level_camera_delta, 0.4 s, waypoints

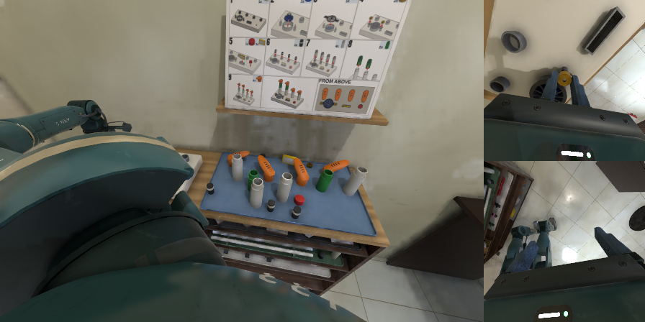R 427 271 -194, 0 100 0, 65 0 -76, 110. L -475 432 485, 0 100 -1, 20 -1 -98, 25. Base. Head 49 41. Camera 528, 0 66 75, 100 0 0

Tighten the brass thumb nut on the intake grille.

R500500500 L502500500500604499490 B500500500 E499500
